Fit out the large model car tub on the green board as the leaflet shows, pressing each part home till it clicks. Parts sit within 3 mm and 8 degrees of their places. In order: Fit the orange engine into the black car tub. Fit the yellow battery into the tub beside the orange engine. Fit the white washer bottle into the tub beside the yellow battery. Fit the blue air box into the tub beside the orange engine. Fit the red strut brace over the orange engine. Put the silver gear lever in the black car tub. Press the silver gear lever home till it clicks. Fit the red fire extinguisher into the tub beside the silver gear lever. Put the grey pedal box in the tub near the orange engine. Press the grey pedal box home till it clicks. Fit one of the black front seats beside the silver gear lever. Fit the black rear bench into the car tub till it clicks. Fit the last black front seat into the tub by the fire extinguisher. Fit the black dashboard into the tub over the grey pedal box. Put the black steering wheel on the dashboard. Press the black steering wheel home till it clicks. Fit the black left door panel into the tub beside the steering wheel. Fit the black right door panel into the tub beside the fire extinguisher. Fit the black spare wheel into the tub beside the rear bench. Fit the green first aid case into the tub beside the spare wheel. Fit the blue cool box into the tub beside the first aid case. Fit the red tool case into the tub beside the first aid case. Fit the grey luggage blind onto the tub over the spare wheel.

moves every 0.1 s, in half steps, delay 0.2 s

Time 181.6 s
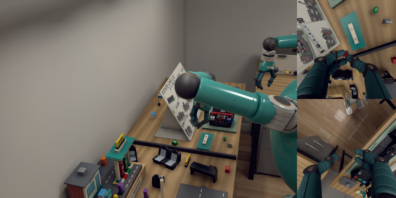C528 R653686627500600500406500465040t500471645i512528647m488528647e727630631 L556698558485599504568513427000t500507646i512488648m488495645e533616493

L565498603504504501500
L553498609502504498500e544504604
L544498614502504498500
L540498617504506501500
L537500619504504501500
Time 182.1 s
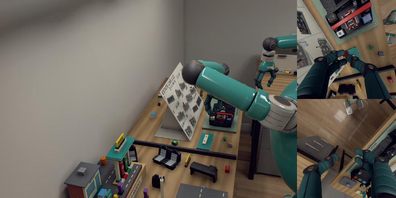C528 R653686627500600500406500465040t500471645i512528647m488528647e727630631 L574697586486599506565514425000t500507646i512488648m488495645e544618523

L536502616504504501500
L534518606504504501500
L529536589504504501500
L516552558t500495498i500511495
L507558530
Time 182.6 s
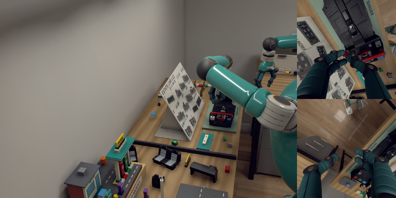C528 R653686627500600500406500465040t500471645i512528647m488528647e727630631 L584701616486599509562516423000t500507646i512488648m488495645e561627545

L500546510
L500528502
L498516500502500500500
L498510498e498498500
hold
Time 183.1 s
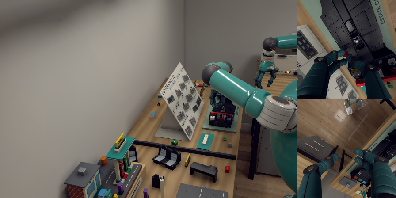C528 R653686627500600500406500465040t500471645i512528647m488528647e728630631 L585711620485598510562517423000t500507646i512489647m488495645e565634548

L500500500
hold
hold
hold
L500512502500498500500
L502522502
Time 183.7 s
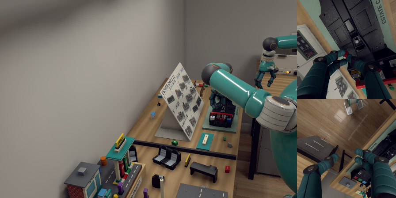C528 R653686627500600500406500465040t500471645i512528647m488528647e728630631 L585712619486598510562517423000t500507646i512489647m488495645e564634548

L502520502500498500500
L500514502
L500510500
L500506498
hold
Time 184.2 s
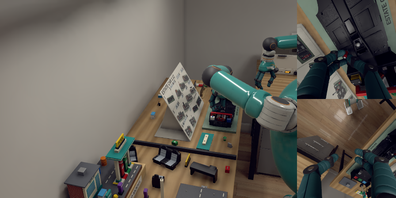C528 R653686627500600500406500465040t500471645i512528647m488528647e728630631 L585716620485598510563517424000t500507646i512489647m488495645e565636549

hold
hold
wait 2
L500500500
L500494500
R500500500 L500494500498500500500
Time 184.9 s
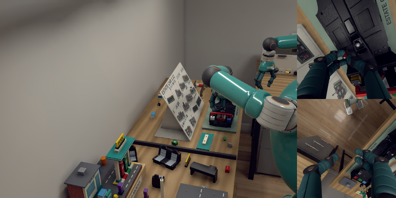C528 R653686627500600500406500465040t500471645i512528647m488528647e728630631 L585716620485598510563517424000t500507646i512489647m488495645e565636549

hold
L500502498498500498500
L500508498
L500508500
L500508502
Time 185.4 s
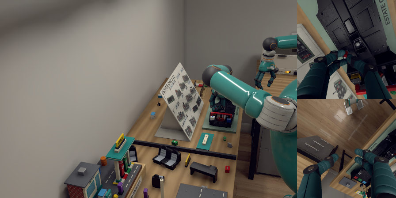C528 R653686627500600500406500465040t500471645i512528647m488528647e728630631 L585716620486599509563515424000t500507646i512489647m488495645e565637549

hold
L500502500
hold
hold
hold
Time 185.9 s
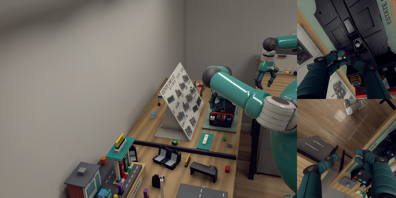C528 R653686627500600500406500465040t500471645i512528647m488528647e728630631 L585717620486599509563515424000t500507646i512489647m488495645e565637549

L500504500500498500500t500491496i500513494m500503498
L500506500500496500500t500490496i500514494m500504499
L500508500m500504499
L500510500i500514494
L500510500
hold
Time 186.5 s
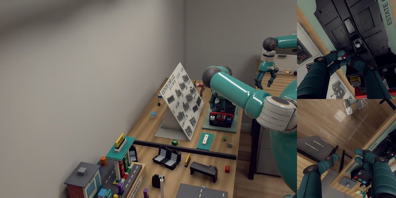C528 R653686627500600500406500465040t500471645i512528647m488528647e728630631 L585717620486599509564516425000t500506646i512489647m488497645e565638549

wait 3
L500506500
L500502500t500493497i500511496m500502499
L500502500t500498499i500504499m500501500
L500502500t500501500i500499500m500499500
Lt500502500i500498500m500498500
Lt500503500i500497500m500496500
Lt500504499i500496499m500495500
Lt500510499i500493499m500491501
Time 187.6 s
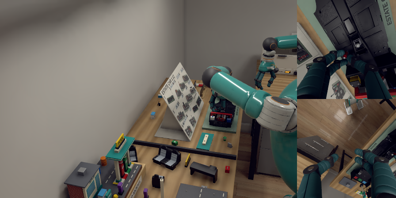C528 R653686627500600500406500465040t500471645i512528647m488528647e728630631 L585717620486599508564515425001t500509646i512486648m488496645e565638549

Lt500508500i500496500m500491502
Lt500505500i500499500
Li500502500m500495501
Lt500503501
Lt500504501
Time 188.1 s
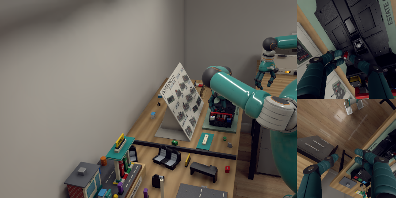C528 R653686627500600500406500465040t500471645i512528647m488528647e728630631 L585717620486599508564515425014t500515645i512483647m488485646e565638549

hold
Lt500505502
hold
Lt500506502
hold
L502498498
L502482498t500506502
L502462498t500510501i500496500m500496500
L501440496t500512500i500494500m500493500
L499426484500502500500t500504499m500494500
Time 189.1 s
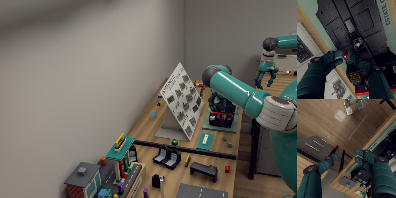C528 R653686627500600500406500465040t500471645i512528647m488528647e728630631 L585713620486599508564515425020t500521647i512483647m488484646e565635549

L503434448498506498500t500500499
L504454409494510497500
L507482385495514495500t500498500e441456434
L508504375495516495500e443470433
L509514372493516495500
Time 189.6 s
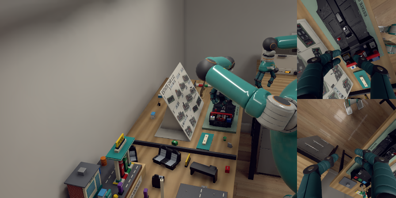C528 R653686627500600500406500465040t500471645i512528647m488528647e728630631 L586699602489599508559513420030t500525645i512478647m488478646e554622537

L507516371493514493500
L507516371493514493500
L509516372493516495500
L508516375493516495500e466492431
L509518386495514493500
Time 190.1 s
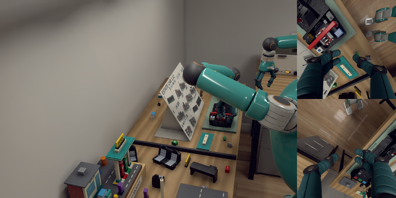C528 R653686627500600500406500465040t500471645i512528647m488528647e728630631 L588703568494600504547507412029t500524646i512478647m488478646e540620518

L507530416497510495500
L504544446496506497500
L502540476
L501528494
L500516500
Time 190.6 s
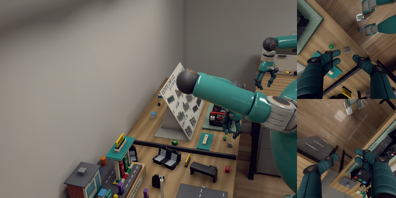C528 R653686627500600500406500465040t500471645i512528647m488528647e728630631 L590712548498600502540503408029t500524646i512478647m488478646e534624508

L500510500
hold
hold
hold
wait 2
L500516502500502500500
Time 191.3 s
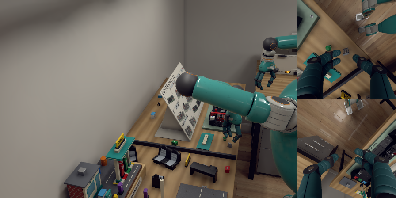C528 R653686627500600500406500465040t500471645i512528647m488528647e728630631 L590714548498600502540502408029t500524646i512478647m488478646e534625509

L501532504
L502534502498502498500
L500524500
L500516500500500500500
L500510500
hold
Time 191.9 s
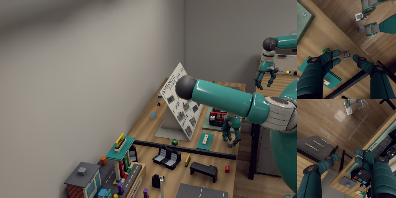C528 R653686627500600500406500465040t500471645i512528647m488528647e728630631 L590721548499600501538501408029t500524646i512478647m488478646e534631511

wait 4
Lt500495500i500505500m500505500
hold
Lt500495500i500505500
Lt500495500i500506500m500505500
Lt500495500i500505500m500505500
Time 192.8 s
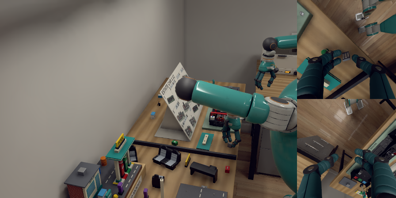C528 R653686627500600500406500465040t500471645i512528647m488528647e728630631 L590722548498600501539502408021t500520646i512481647m488481646e534631511

Lt500498500i500501500m500502500
Lt500496499i500502499m500502499
Lt500495497i500503498m500504498
Lt500495498
Lt500495498i500504499m500506498
